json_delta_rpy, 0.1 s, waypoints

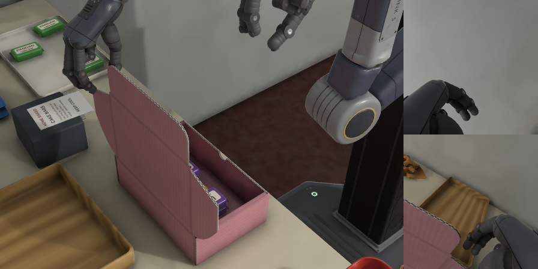R 619 -136 241, 1 18 -98, 100 0 1, 30, tips 15 25 125, 24 69 125, 6 70 125, -10 40 66, -21 39 59. L 547 173 462, 69 16 -71, -73 18 -66, 30, tips 15 -25 124, 24 -69 125, 6 -70 125, -10 -40 66, -21 -39 60. Base. Camera 979 612 846, -45 -59 -67, -79 61 0

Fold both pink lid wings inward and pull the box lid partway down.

{"right": {"position": {"x": 0.2, "y": -0.9, "z": 0.6}, "thumb": {"thumb_x": 0.0, "thumb_y": 0.2, "thumb_z": -0.5}, "index": {"index_x": -0.4, "index_y": -0.5, "index_z": 0.5}, "middle": {"middle_x": 0.0, "middle_y": 0.2, "middle_z": 0.1}, "ring": {"ring_x": -0.1, "ring_y": 0.1, "ring_z": 0.0}, "little": {"little_x": 0.1, "little_y": -0.2, "little_z": -1.7}}, "left": {"position": {"x": 11.9, "y": -28.3, "z": -5.5}, "rotation": {"roll": 1.3, "pitch": 1.1, "yaw": -5.5}, "thumb": {"thumb_x": -0.1, "thumb_y": 0.1, "thumb_z": 0.0}, "index": {"index_x": 0.1, "index_y": 0.4, "index_z": 0.1}, "middle": {"middle_x": 0.0, "middle_y": 0.8, "middle_z": 0.2}, "ring": {"ring_x": 0.0, "ring_y": 0.0, "ring_z": 0.1}, "little": {"little_x": 0.2, "little_y": 0.0, "little_z": 0.1}}, "base": {"forward": -0.3, "left": 0.6, "turn_left": 0.0}}
